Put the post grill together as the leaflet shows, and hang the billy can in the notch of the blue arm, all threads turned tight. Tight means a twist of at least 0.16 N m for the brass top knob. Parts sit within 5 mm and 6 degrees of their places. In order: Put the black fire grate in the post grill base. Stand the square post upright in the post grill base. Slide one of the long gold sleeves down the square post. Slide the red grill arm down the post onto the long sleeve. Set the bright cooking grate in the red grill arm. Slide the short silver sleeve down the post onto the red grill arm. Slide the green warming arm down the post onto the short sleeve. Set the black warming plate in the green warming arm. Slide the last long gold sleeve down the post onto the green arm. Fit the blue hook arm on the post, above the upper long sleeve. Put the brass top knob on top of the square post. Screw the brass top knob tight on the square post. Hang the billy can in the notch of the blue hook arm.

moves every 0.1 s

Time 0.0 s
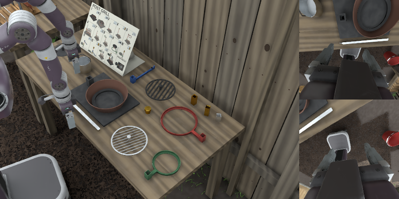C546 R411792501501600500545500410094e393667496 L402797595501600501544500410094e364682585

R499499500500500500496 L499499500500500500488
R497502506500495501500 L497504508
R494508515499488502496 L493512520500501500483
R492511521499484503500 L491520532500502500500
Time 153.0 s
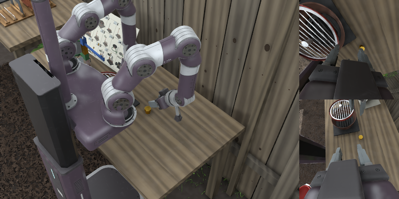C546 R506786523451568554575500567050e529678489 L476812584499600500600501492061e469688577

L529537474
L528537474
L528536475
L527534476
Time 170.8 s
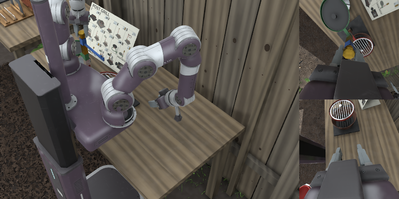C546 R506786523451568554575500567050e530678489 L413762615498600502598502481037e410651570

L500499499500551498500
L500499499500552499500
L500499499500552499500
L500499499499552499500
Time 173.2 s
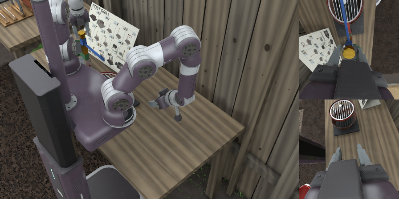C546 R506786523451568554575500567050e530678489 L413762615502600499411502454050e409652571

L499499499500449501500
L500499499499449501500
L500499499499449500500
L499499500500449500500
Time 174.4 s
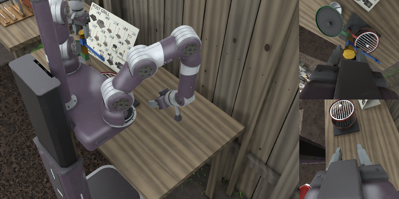C546 R506786523451568554575500567050e530678489 L413762615499600502594501466050e410651570

L499499499500448501500
L499499499500449500500
L499499499500449500500
L499499499500449500500
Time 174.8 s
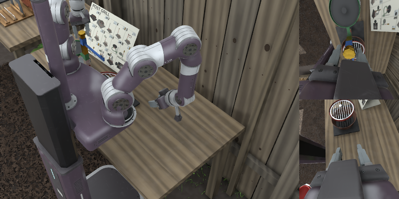C546 R506786523451568554575500567050e530678489 L413762615498600501591501542050e410651570

L500499499500449500500
L500499499500449501500
L499500499500449501500
L499500499500449500500
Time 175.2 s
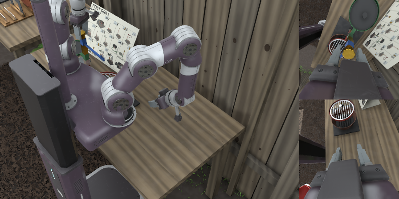C546 R506786523451568554575500567050e530678489 L413762614497600499536502593050e410651571

L499499499500449500500
L500499499500449500500
L500499499500448500500
L499499499500448500500
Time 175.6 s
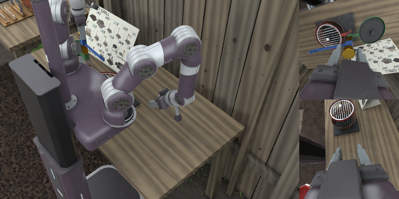C546 R506786523451568554575500567050e530678489 L413762614499600498469502595050e410652572

L499499499500449501500
L500499499500460501500
L500499499500481500500
hold
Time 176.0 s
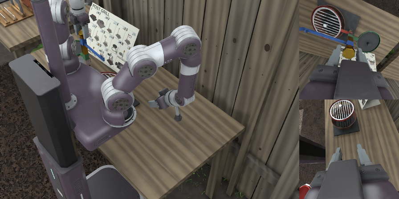C546 R506786523451568554575500567050e530678489 L413762614500600497423502564050e410652572

L499500499500500500500
L499500499500500500460
L499499499500500500460
L499499499500500500463
hold
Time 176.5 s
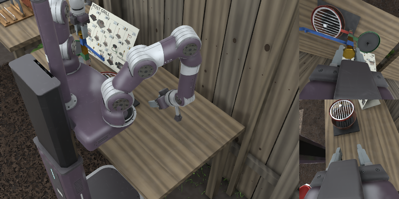C546 R506786523451568554575500567050e530678489 L413762614500600497423502564036e410652572

L499499499500512500500
L499499499501533500500
L499499499501547499500
L499499499500551499500
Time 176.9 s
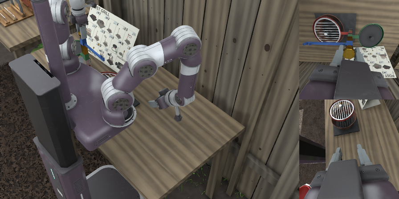C546 R506786523451568554575500567050e530678489 L413762614499600498448501585036e410652571

L499499499500551500500
L499499499500551499500
L499499500500551499500
L499499500501552499500
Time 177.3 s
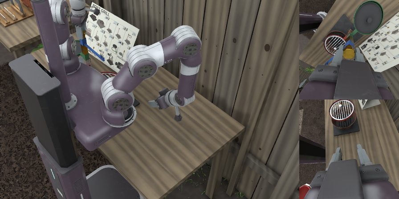C546 R506786523451568554575500567050e530678490 L413762614498600499522502598037e410652571

L499499500501552499500
L499499500501551499500
L499499500501551499500
L500499500501551498500
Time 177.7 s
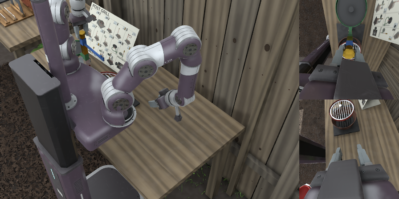C546 R506786523451568554575500567050e530678489 L413762614497600500584503554036e410652571

L500499500501552498500
L500499499500552498500
L500499499500551498500
L500499499500551499500
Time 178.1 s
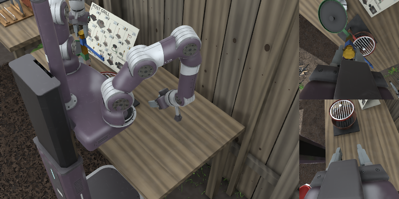C546 R506786523451568554575500567050e530678490 L413762615499600502596502471037e410651570

L500499499500552499500
L500499499500552499500
L500499499500552499500
L500499499500551499500
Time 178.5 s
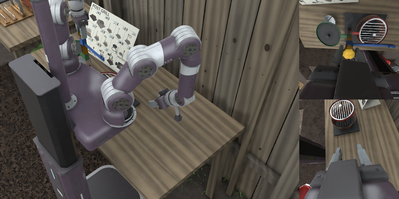C546 R506786523451568554575500567050e530678490 L413762615500600503547502412037e410651570

L500499499500551499500
L500499499500552499500
L500499499500552499500
L500499499500551499500
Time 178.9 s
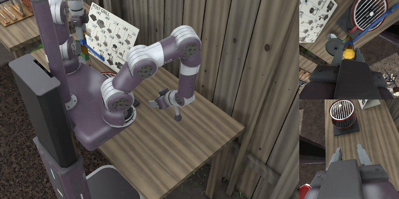C546 R506786523451568554575500567050e530678489 L413762614502600501472502404037e409652570

L499499499500552499500
L499499499500552499500
L500499499501551499500
L500499499501551499500
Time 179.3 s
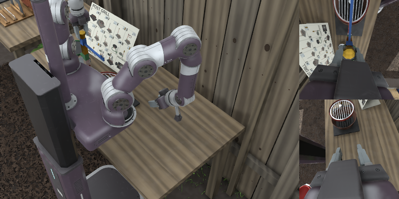C546 R506786523451568554575500567050e530678489 L413762614502600498418501443037e409652571

L499499499501540499500
L500499499501520499500
hold
hold
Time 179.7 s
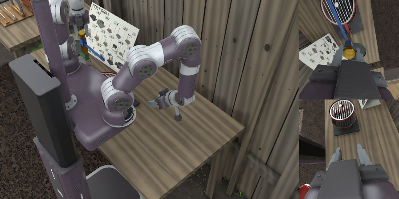C546 R506786523451568554575500567050e530678489 L413762614500600498401500486037e410652571

L500499499500500499513
hold
hold
hold
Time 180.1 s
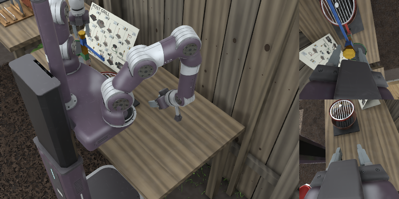C546 R506786523451568554575500567050e530678489 L414762614501600498401501486050e410652571

L499500500500496499500
L499500500500478500500
L499499499500459500500
L500499499500450500500
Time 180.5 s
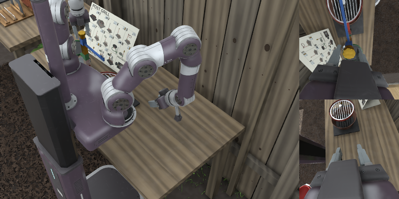C546 R506786523451568554575500567050e530678489 L413762614502600499410501456050e409652571

L499499499500448501500
L499499499500449501500
L499499499500449500500
L499500500500449500500
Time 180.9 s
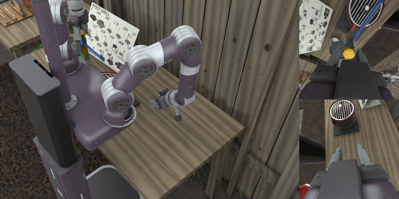C546 R506786523451568554575500567050e530678489 L413762614502600501458502409050e409652570

L499500500499449501500
L500499499499449501500
L500499499500448500500
L499499499500448500500
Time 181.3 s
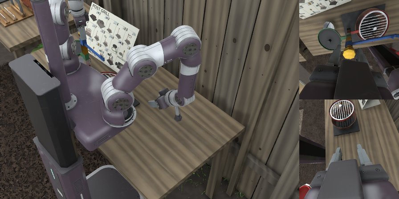C546 R506786523451568554575500567050e530678490 L414762615501600502543501410050e409652570

L498499499500449501500
L499499500500449501500
L499499500500448500500
L499499499500448500500
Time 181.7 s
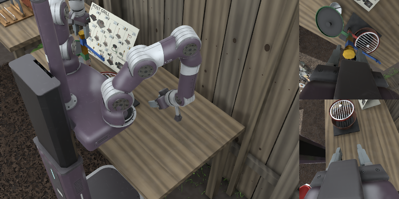C546 R506786523451568554575500567050e530678489 L413762615499600502590502457050e410652570

L499500499500449500500
L499500499500448500500
L499499499500448500500
L499499498500449500500
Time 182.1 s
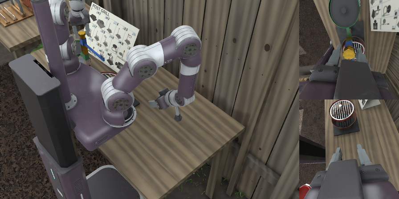C546 R506786523451568554575500567050e530678489 L413762615498600502591501542050e410652570

L500499498499448500500
L500499499499448500500
L499500499500449501500
L499500499500449501500
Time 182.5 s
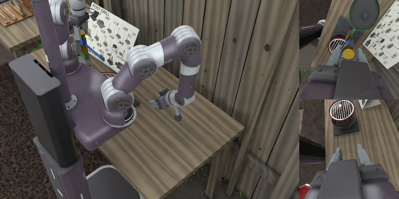C546 R506786523451568554575500567050e530678489 L413762615498600499544502590050e410652571

L500499499500448500500
L500499499500448500500
L499499499500449501500
L499499499500449501500
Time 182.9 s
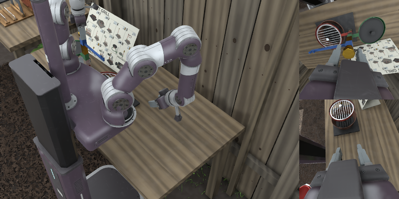C546 R506786523451568554575500567050e530678489 L413762614499600498469502595050e410652571

L500499499500452500500
L500500499500470500500
L499500499
hold
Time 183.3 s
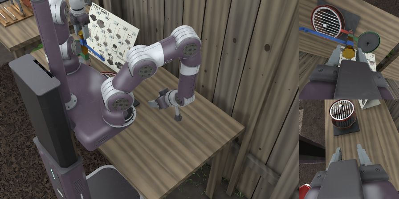C546 R506786523451568554575500567050e530678489 L413763614500600497423502564050e410653571

L499499499500500500460
L499499499500500500460
L499499499500500500463
hold
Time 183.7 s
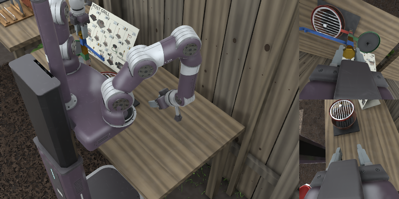C546 R506786523451568554575500567050e530678489 L413762614500600497423502564037e410653571

L499499499500504500500
L499499499500522500500
L499499499501541500500
L499499499501549499500
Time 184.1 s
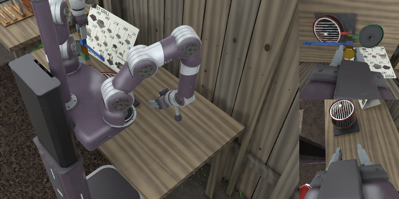C546 R506786523451568554575500567050e530678489 L413762614499600498455501589037e410652571

L499499499500551499500
L499499500500552499500
L499499500500552499500
L499499499501551499500
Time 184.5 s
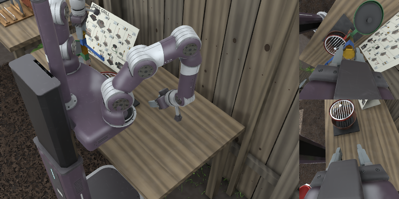C546 R506786523451568554575500567050e530678489 L413763614498600499531502595037e410652571

L499499499501551499500
L499499500501552499500
L499499500501552499500
L499499500501551499500
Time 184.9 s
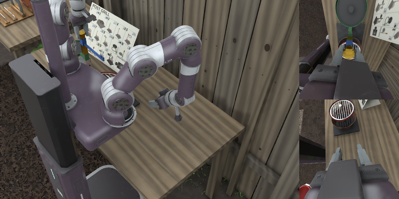C546 R506786523451568554575500567050e530678489 L413763614497600500584502554037e410652570

L500499500501551499500
L500499500501551498500
L500499500500551498500
L500499499500552498500
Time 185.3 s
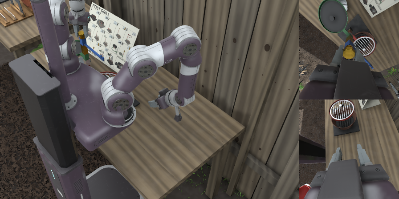C546 R506786523451568554575500567050e530678490 L413763615498600502598502481037e410652570

L500499499500552498500
L500499499500551499500
L500499499500551499500
L501499499500552499500
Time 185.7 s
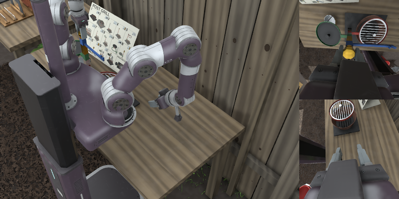C546 R506786523451568554575500567050e530678490 L413763615501600503548502412037e410652569

L500499499499552499500
L500499499499552499500
L500499499499552499500
L500499498500551499500
